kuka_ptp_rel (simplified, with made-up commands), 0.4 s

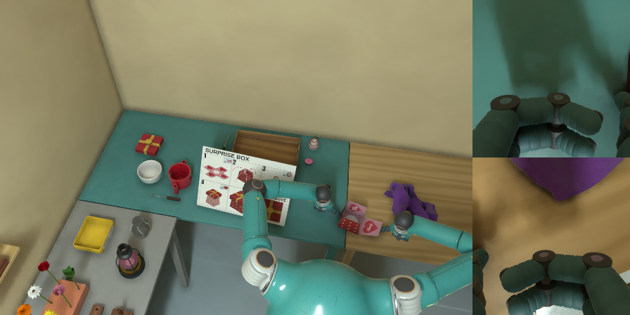R joints 95 85 -85 125 -115 75 -5, 469 -321 44, 26 -21 -94, -29 -95 14, 35, tips 0 -74 146, 12 -22 98, -12 -22 98. L joints 104 41 -87 94 -111 63 -22, 557 10 13, 29 -13 -95, -26 -96 5, 35, tips 0 74 146, 12 22 98, -12 22 98. Torso joints 403. Base. Camera -477 182 1647, 60 14 -79, 21 -98 -1

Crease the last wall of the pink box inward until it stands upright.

R: PTP_REL {A1 10.27, A2 -11.90, A3 -0.44, A4 -3.42, A5 7.34, A6 19.21, A7 6.32}
R: GRIP(36.4)
L: PTP_REL {A1 0.96, A2 0.16, A3 -0.82, A4 0.22, A5 0.50, A6 -0.44, A7 0.37}
L: GRIP(36.7)
SET_torso({t1 -1.4})
